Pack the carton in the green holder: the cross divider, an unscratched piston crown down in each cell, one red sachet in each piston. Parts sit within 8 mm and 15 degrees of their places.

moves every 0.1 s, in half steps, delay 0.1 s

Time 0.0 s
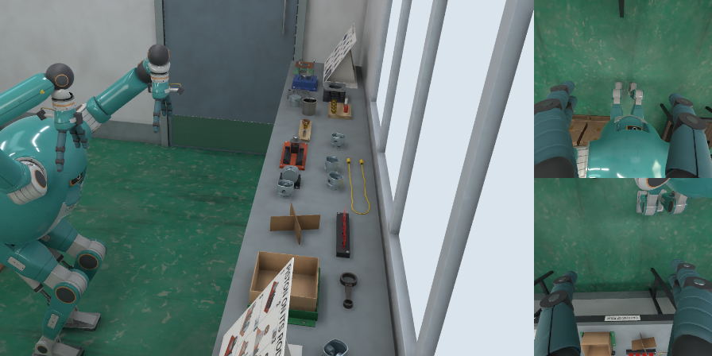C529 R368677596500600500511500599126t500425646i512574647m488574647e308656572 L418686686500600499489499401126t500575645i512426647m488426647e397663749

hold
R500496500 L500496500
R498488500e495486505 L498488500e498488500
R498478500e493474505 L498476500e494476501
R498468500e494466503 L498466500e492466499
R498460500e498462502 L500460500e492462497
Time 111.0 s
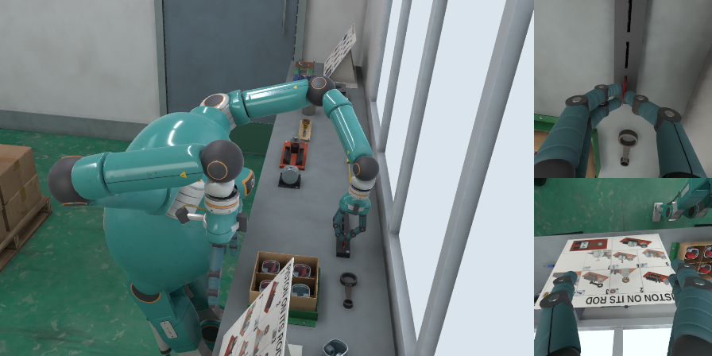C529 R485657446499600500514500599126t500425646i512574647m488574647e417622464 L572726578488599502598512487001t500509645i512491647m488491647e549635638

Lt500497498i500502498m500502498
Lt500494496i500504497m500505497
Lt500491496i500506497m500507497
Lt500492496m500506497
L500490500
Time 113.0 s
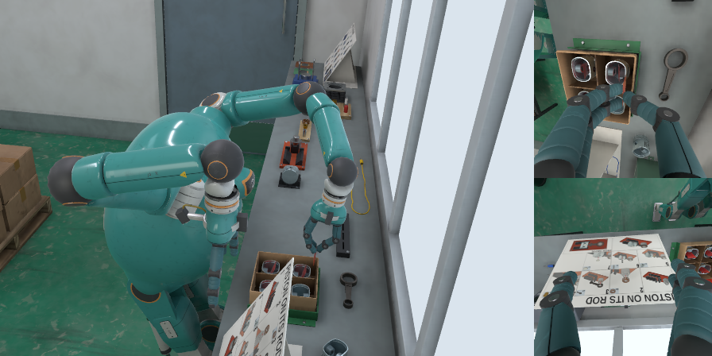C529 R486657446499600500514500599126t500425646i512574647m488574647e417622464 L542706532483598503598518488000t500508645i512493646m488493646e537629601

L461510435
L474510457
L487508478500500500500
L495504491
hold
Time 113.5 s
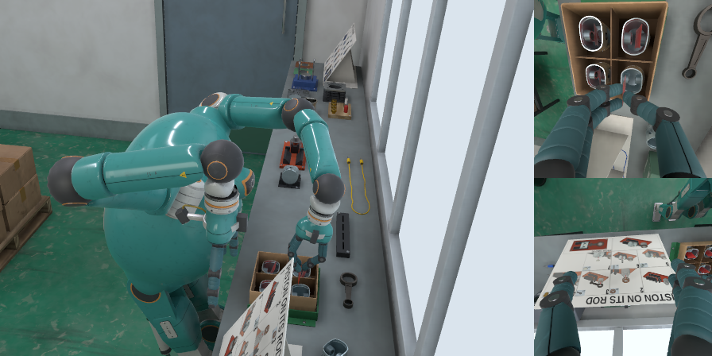C529 R485657446499600500514500599126t500425646i512574647m488574647e417622464 L532708517481598503597519488000t500508645i512493646m488493646e529635588

hold
hold
L508518499
L516538496
L512554496
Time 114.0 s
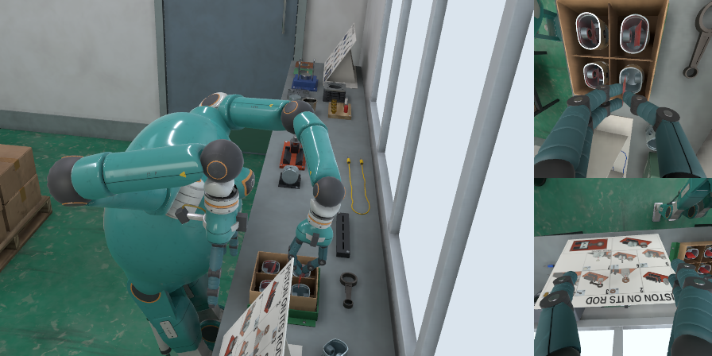C529 R485657446499600500514500599126t500425646i512574647m488574647e417622464 L533711517481598503597519488000t500508645i512493646m488493646e529636587

L504558499498498500500
L502548500
L500536500500500500500
L500526500
L500520500
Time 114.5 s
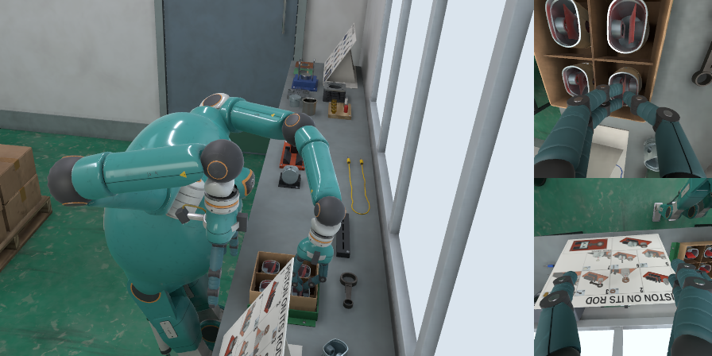C529 R485657446499600500514500599126t500425646i512574647m488574647e417622464 L534723516481598502597519489000t500508645i512493646m488493646e530645585

hold
hold
hold
Lt500494497i500504498m500504498
Lt500498499i500502499m500501499
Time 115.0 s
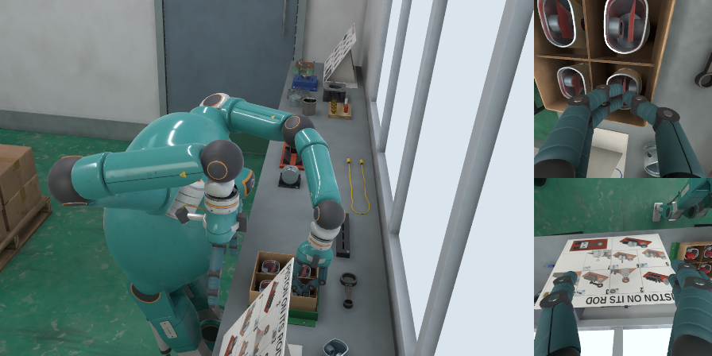C529 R485657446499600500514500599126t500425646i512574647m488574647e417622464 L534725516481598502597519489000t500508645i512493646m488493646e530646585

Lt500501500i500499500m500499500
Lt500502500i500498500m500498500
Lt500502500i500498500m500498500
Li500498500
Lt500501500i500499500
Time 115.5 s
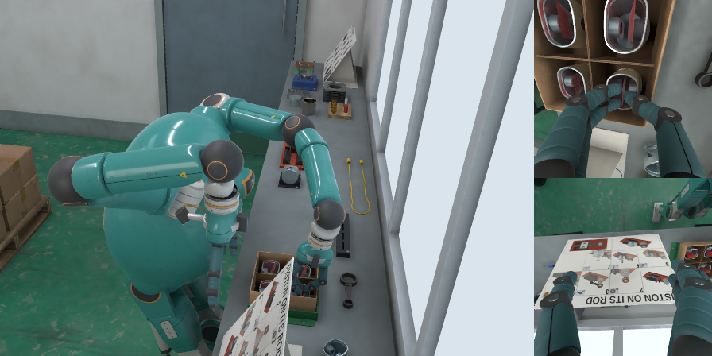C529 R485657446499600500514500599126t500425646i512574647m488574647e417622464 L534725516481598502597519489002t500510645i512490646m488491646e530646585

L500492500t500501500i500499500m500499500
L500484500t500502500
L500474500m500499500
L500470500
L500472500
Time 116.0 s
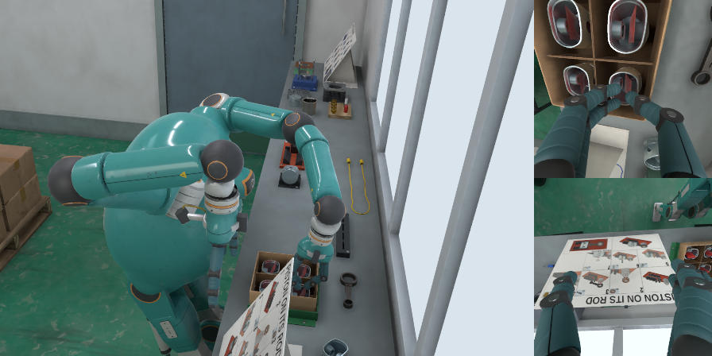C529 R485657446499600500514500599126t500425646i512574647m488574647e417622464 L534721516481598502597519489006t500512645i512489646m488489646e530644586

L500478500
L500488500
hold
hold
L491486507499500496500t500505500i500495500m500495500
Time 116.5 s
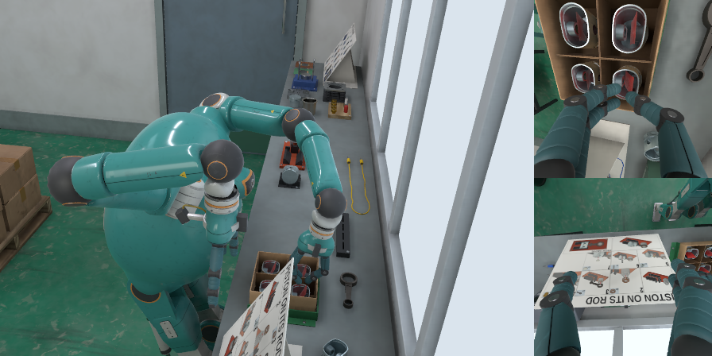C529 R485657446499600500514500599126t500425646i512574647m488574647e417622464 L534717516481598502597519489006t500512645i512489646m488489646e530641586

L480470515499500494500t500513500i500486500m500487500
L474460520499500492500t500520500i500479500m500479500e497438523
L472460520499500492500t500517500
L472458520499500492500t500510500
L474458518499500492500
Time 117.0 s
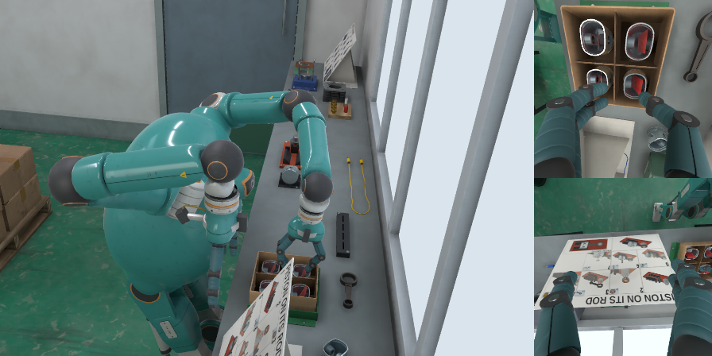C529 R485657446499600500514500599126t500425646i512574647m488574647e417622465 L529708521488599501599513488045t500532645i512470646m488470646e530630591

L472458520499500492500
L472458520499500490500
L472458520501500490500
L474460518501500492500
L478464515499500494500
